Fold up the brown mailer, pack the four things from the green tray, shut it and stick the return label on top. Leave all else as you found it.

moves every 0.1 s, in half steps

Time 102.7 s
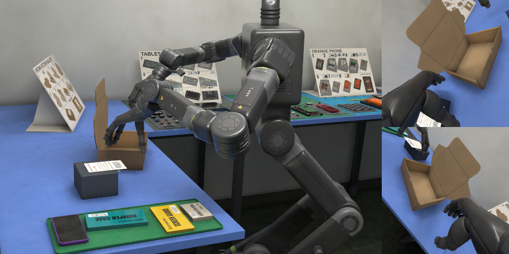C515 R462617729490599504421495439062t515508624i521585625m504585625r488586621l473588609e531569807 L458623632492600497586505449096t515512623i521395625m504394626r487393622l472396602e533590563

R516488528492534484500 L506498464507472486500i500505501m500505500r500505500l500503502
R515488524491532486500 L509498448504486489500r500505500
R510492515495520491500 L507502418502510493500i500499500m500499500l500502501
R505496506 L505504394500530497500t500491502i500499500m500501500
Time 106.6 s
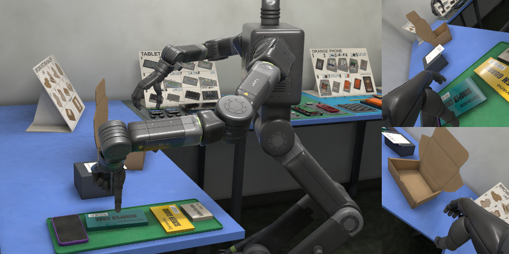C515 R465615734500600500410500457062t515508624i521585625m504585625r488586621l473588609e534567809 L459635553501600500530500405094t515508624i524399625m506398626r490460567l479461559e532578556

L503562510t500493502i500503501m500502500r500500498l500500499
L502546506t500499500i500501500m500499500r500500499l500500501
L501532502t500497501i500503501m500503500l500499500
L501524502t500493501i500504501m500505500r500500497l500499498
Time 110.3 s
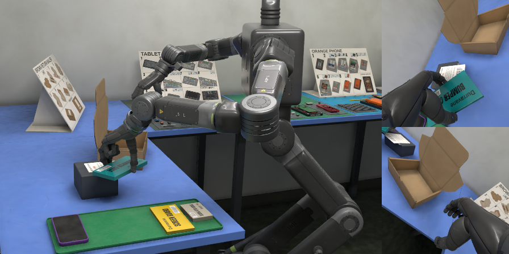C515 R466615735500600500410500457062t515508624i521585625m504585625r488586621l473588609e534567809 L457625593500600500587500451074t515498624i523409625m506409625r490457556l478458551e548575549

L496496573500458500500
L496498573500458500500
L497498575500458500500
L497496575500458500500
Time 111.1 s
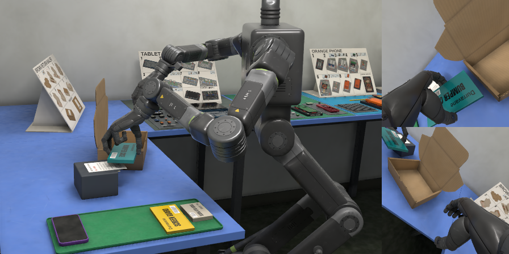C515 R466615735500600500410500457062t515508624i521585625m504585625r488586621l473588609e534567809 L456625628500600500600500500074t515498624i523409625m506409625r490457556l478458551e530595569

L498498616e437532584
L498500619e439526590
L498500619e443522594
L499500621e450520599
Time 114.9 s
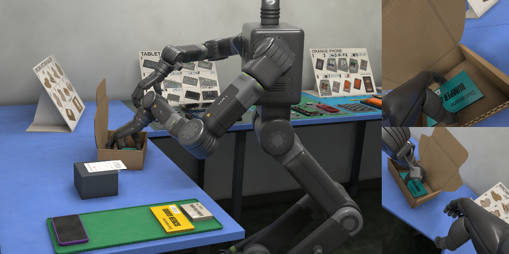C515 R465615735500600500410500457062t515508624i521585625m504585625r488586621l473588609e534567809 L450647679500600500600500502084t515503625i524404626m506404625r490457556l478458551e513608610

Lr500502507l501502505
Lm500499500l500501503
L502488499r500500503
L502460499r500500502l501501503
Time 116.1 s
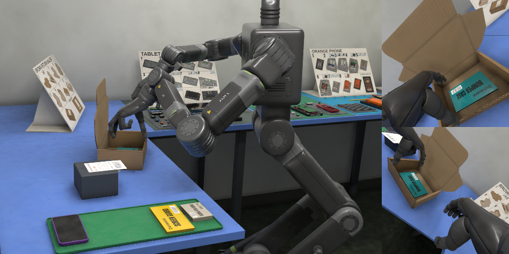C515 R465615735500600500410500457062t515508624i521585625m504585625r488586621l473588609e534567809 L455624664500600500600500502092t515507625i524400625m506400625r490459566l479461560e513603597

L508498384
R502498499 L506496386
L507498387t500498500i500502500m500502500
L513498388t500497501m500503501
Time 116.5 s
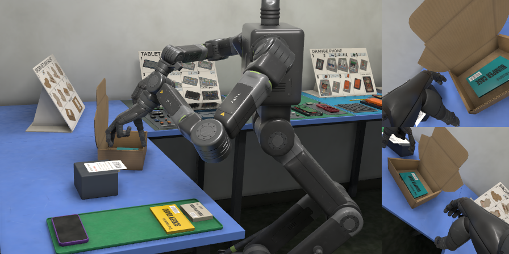C515 R465615735500600500410500457062t515508624i521585625m504585625r488586621l473588609e534567809 L456624641500600500600500502091t515506625i524400625m506400625r490459566l479461560e523599578

L522500388500498500500t500501499i500501500m500501500e566460411
L533500389500492500500t500499500i500501500m500502500
L541500393500488500500t500494501i499503501m500504500r500500499l500500499
L548502398500488500500t500499500i499500500m500499500r500501500l501500500
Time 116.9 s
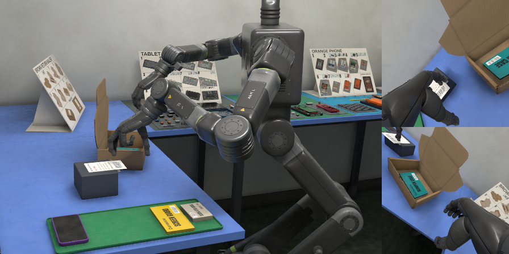C515 R465615735500600500410500457062t515508624i521585625m504585625r488586621l473588609e534567809 L462624619500600500600500507086t515504625i524402626m506403625r490459566l479461559e538591561

L552502400500488500500i500499500m500498500
L555502400499486498500r500500501l500500501
L555502400499486498500
L553502398500486500500
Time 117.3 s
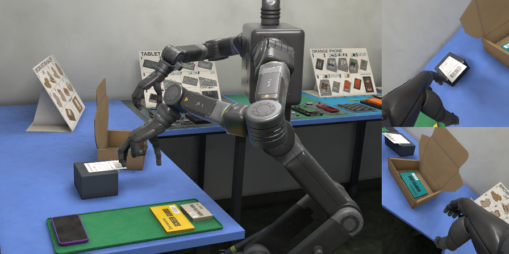C515 R466615735500600500410500457062t515508624i521585625m504585625r488586622l473588609e534567809 L473625599500600500599500516087t515504625i524402626m506402625r490460566l479461560e555575548

L552502400500488500500
L552500400500488500500
L553500401500488500500e523322499
L553500401502486499500
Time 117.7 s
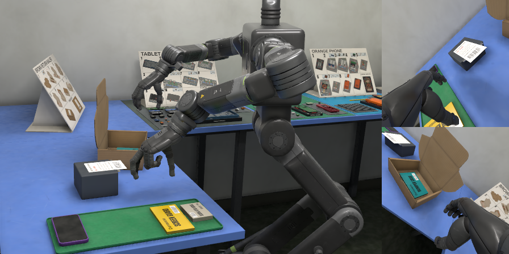C515 R466615735500600500410500457062t515508624i521585625m504585625r488586621l473588609e534567809 L484626579500600500597500524088t515504625i524402626m506402625r490460566l478461560e564541543

L552500400502486499500
L552500400499486498500
L553502398499488498500
L553502401500488500500
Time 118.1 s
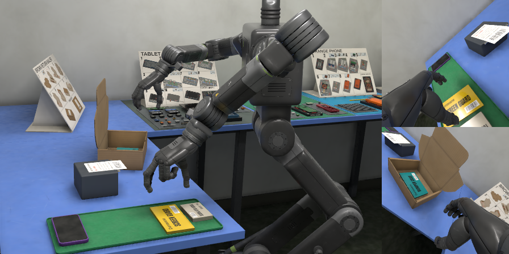C515 R466615735500600500410500457062t515508624i521585625m504585625r488586621l473588609e534567809 L495626559500600500594500533088t515504625i524402626m506402625r490460566l478461560e569522547

L546502415500488500500
L527500451
hold
L498498501
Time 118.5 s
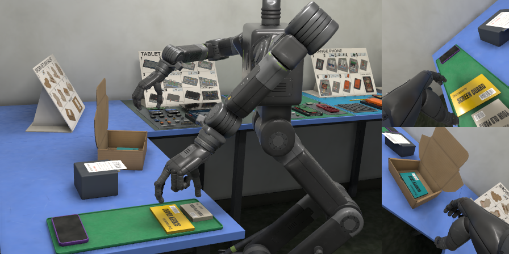C515 R466615735500600500410500457062t515508624i521585625m504585625r488586621l473588609e534567809 L501627548500600501593500538088t515504625i524402626m506402625r490460566l478461560e574519548

hold
hold
L498498501
L498510501
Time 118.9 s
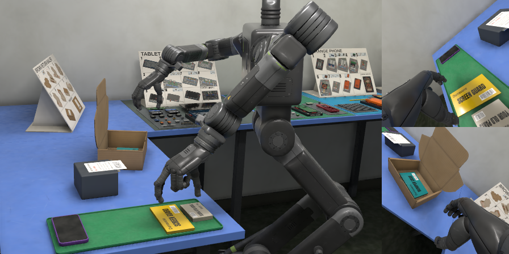C515 R466615735500600500410500457062t515508624i521585625m504585625r488586621l473588609e534567809 L501627548500600500593500538088t515504625i524402626m506402625r490460566l478461560e574518548

L497538503
L495562504
L494570502
L494562502
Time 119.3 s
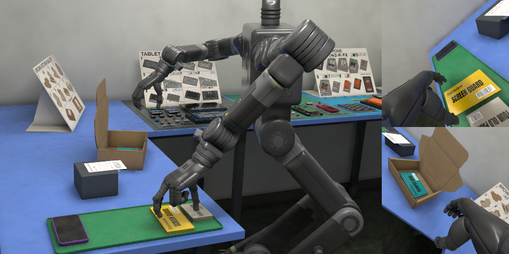C515 R466615735500600500410500457062t515508624i521585625m504585625r488586622l473588609e534567809 L500637548500600501593500538088t515504625i524402626m506402625r490460566l478461560e572528545

L497546503
L497532503
L500526503
L500522503
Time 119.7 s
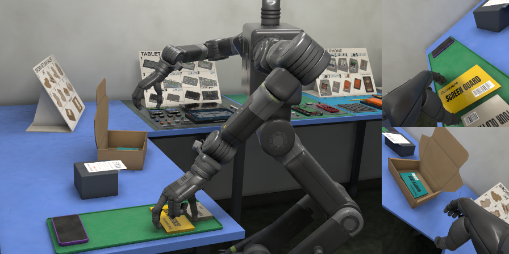C515 R466615735500600500410500457062t515508624i521585625m504585625r488586622l473588609e534567809 L500646549500600501593500538088t515504625i524402626m506402625r490460566l478461560e570536544

hold
hold
hold
Lt500497500i500504500m500505500
Lt500491500i500509500m500511500
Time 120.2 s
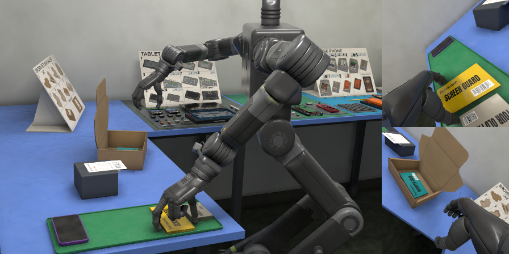C515 R466615735500600500410500457062t515508624i521585625m504585625r488586621l473588609e534567809 L500646549500600500593500538084t515503625i524404626m506403625r490460566l478461560e570537543

Lt500489500i500511500m500512500
Lt500496500i500501500m500501500
Lt500497500i500499500m500501500r500500499l501500499
Lt500491501i500502501m500504500r500500497l501500497
Lt500487501i499506501m500507500
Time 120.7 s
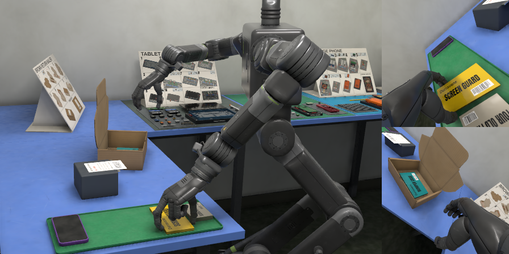C515 R466615735500600500410500457062t515508624i521585625m504585625r488586622l473588609e534567809 L500646549500600500593500538073t515497625i524408626m506408625r490460565l479461559e570537543

Li499506500r500500497
Lt500488500i499507500m500509500r500500497l501500497
Li500506500
L500500500r500500497
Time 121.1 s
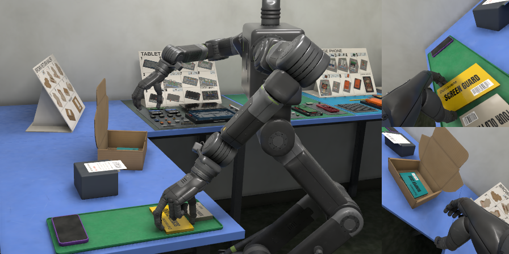C515 R466615735500600500410500457062t515508624i521585625m504585625r488586621l473588609e534567809 L500646549500600500593500538071t515496625i524410626m506410625r490460561l480461555e570537543

Lt500487500m500507499r500500497l500500498
hold
L498498501r500499497l500500498
L498480501
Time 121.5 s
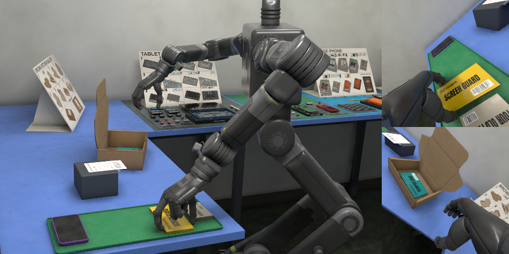C515 R466615735500600500410500457062t515508624i521585625m504585625r488586621l473588609e534567809 L500646549500600500593500538071t515496625i524410626m506410625r490460558l479461553e570537543

L497454505500502500500
L488426520500504500500r499499499l500499499
L475412539500506500500
L462418560500508500500
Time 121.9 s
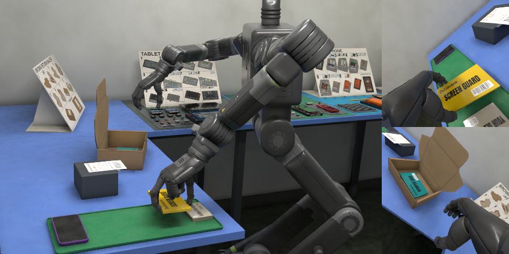C515 R466615735500600500410500457062t515508624i521585625m504585625r488586622l473588609e534567809 L497632553500600500594500535071t515496625i524410626m506410625r490459557l479460552e572528545

L452434574500510500500r500499499l500499499e477476506
L443460584500514500500e471514496
L437482587500516500500
L433494592502516499500
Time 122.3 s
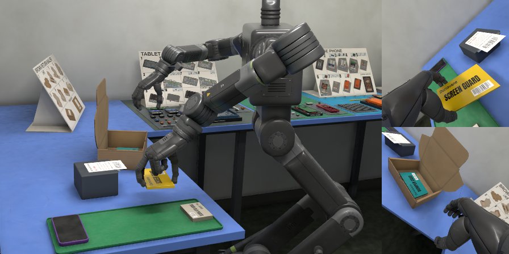C515 R466615735500600500410500457062t515508624i521585625m504585625r488586622l473588609e534567809 L485625570500600500597500526071t515496625i524410626m506410625r490458556l478459551e567530545

L433496592500516500500
L433498592501516502500
L435498591501516502500
L433498592500516500500
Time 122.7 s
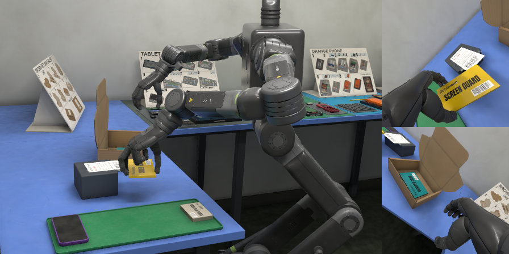C515 R466615735500600500410500457062t515508624i521585625m504585625r488586621l473588609e534567809 L472625588500600501599500515071t515496625i524410626m506410625r490458556l478459551e561562544

L433496595498518501500
L437498599498518501500e417604556
L444498601500518500500
L458498603500512500500
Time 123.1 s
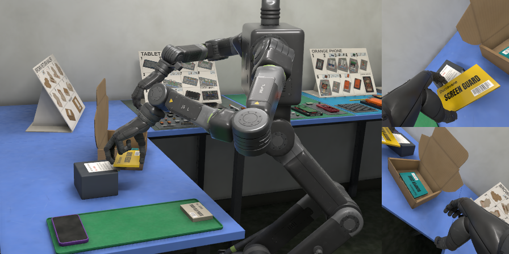C515 R466615735500600500410500457062t515508624i521585625m504585625r488586621l473588609e534567809 L460625607501600500600499503071t515496625i524410626m506410625r490458556l478459551e545585555

L472498607
L486498611
L493498613t501487500r500499499l500499500
L497498615
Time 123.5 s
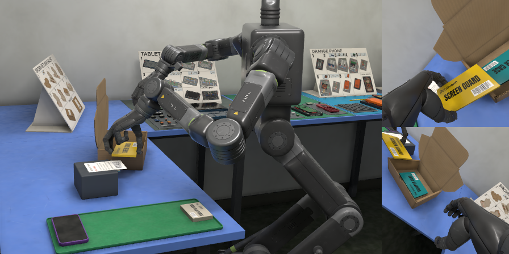C515 R466615735500600500410500457062t515508624i521585625m504585625r488586622l473588609e534567809 L456625630500600500600500502071t515496625i524410626m506410625r490458556l478458551e531596569

L495498613
L495500613
L497500612
L497500612e451516591
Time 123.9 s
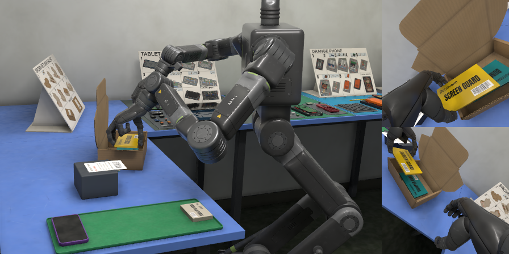C515 R465615735500600500410500457062t515508624i521585625m504585625r488586621l473588609e534567809 L455625652501600500600499502071t516496625i524410626m506410625r490457556l478458551e519603587

L497498606e455508587
L499498577
hold
L501498502
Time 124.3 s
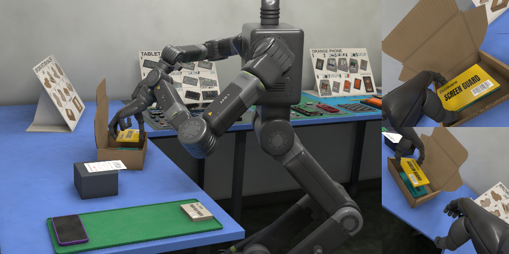C515 R465615735500600500410500457062t515508624i521585625m504585625r488586621l473588609e534567809 L454625665501600500600499503071t516496625i524410626m506410625r490457556l478458551e513604599

hold
hold
L488530510
L476562518
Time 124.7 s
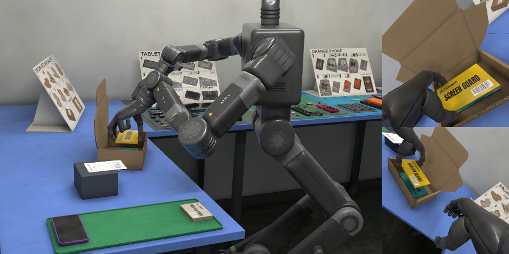C515 R466615735500600500410500457062t515508624i521585625m504585625r488586621l473588609e534567809 L453629666500600500600500502071t516496625i524410626m506410625r490457556l478458551e513605600

L479580515
L488576505
L497558500
L500538497
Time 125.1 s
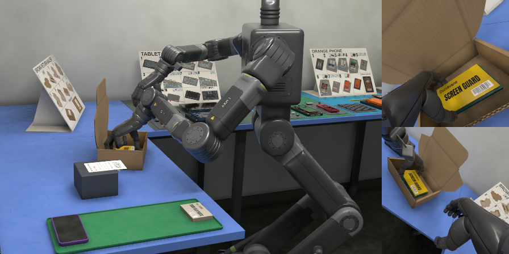C515 R465615735500600500410500457062t515508624i521585625m504585625r488586622l473588609e534567809 L450642668501600500600499502071t516496625i524410626m506410625r490457556l478458551e516609602

L502514499
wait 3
Lt500491500i500504500m499505500
Lt500497500i500501500m500502500
Lt500501500i500499500m500499500
Lt500501500i500498500m500499500
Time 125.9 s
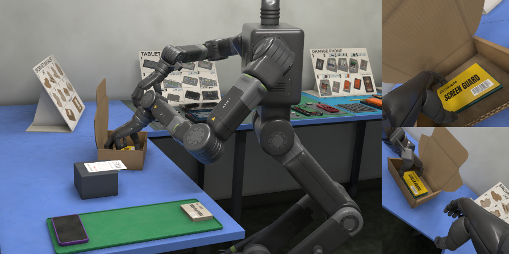C515 R465615735500600500410500457062t515508624i521585625m504585625r488586621l473588609e534567809 L450644668500600500600500502075t516498625i524408626m506408625r490457556l478458551e517609602

Lt500501500i500498500m500498500
Lt500502500i500497500m500497500
Lt500504500i500497500m500496500
hold
Li500498500m500496500r500502504l501502503
Lt500502500i500498500r500501503l500501503
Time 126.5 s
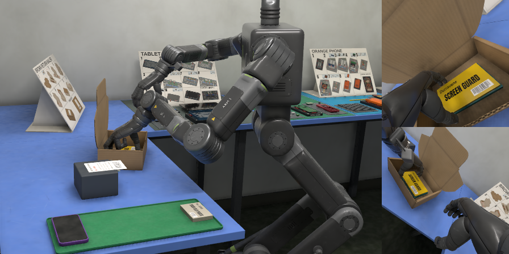C515 R465615735500600500410500457062t515508624i521585625m504585625r488586621l473588609e534567809 L450644668500600500600500502082t516502625i524405626m506404625r490458556l478458551e517609602

L502492499i500498500r500502507l500501504
L503460497r500501504l500501502e486486496
L505424493t500501500i500499500l501502504e475476492
L518404477r500500502
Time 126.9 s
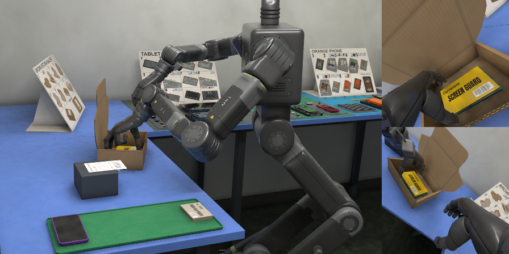C515 R465615735500600500410500457062t515508624i521585625m504585625r488586621l473588609e534567809 L451636667500600500600500502086t516504625i524403626m506402625r490460562l478460556e515607601

L531412456r500500502l501501503
L528442424r500500502
L518474397r500500502l500500502
L511496382r500500502
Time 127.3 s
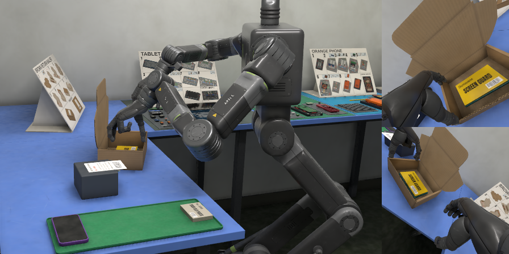C515 R465615735500600500410500457062t515508624i521585625m504585625r488586622l473588609e534567809 L455624654500600500600500502087t515504625i524402626m506402625r490460565l479461559e518604590

L506498383t500499499i500501499m500503500e551474405
L504498382t500499500i499500500m500502500e552466407
L496498383500498500500t500494501i500502500m500504500r500500499l500499499e553462414
L488500382500494500500t499499500i500501500m500501500r499500500l500499500
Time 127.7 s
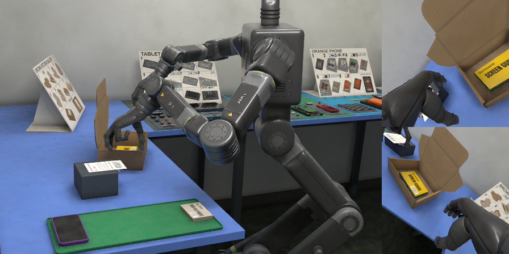C515 R466615735500600500410500457062t515508624i521585625m504585625r488586621l473588609e534567809 L456624631500600500600500503084t516503625i523403626m506404625r490460566l478461560e528598572

L481500383500490500500t500494500i500504500m500503500r500500499l500500499
L475502386500486500500t500501499i500501500m500501500r500500501l501500501
L471502387500486500500t500498500i500502500m500502500l501500500
L469502388500486500500t500502500i500501500m500499500
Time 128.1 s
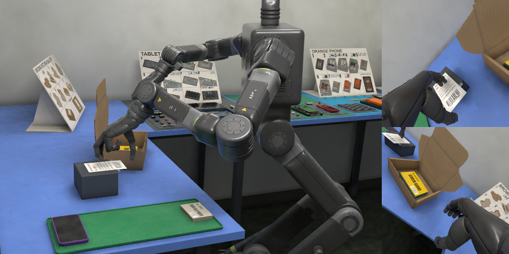C515 R466615735500600500410500457062t515508624i521585625m504585625r488586622l473588609e534567809 L451625608500600501599500511078t515500624i524406626m506407625r490460566l479461560e537591562

L469500388500488500500
L469500388498486501500
L469502388498486501500i500499500
L469502388500486500500
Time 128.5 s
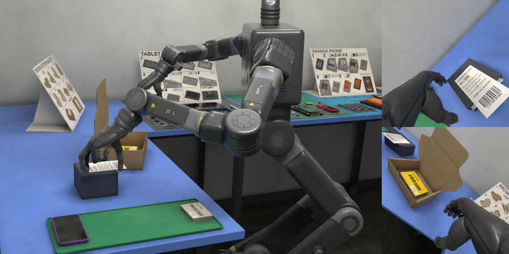C515 R466615735500600500410500457062t515508624i521585625m504585625r488586621l473588609e534567809 L445626585500600500598500520079t515501625i524407626m506406625r490460566l479461559e540586557

L470500389500488500500
L470500389498488501500e498480491
L469500388498486501500e491482495
L469500388498486501500
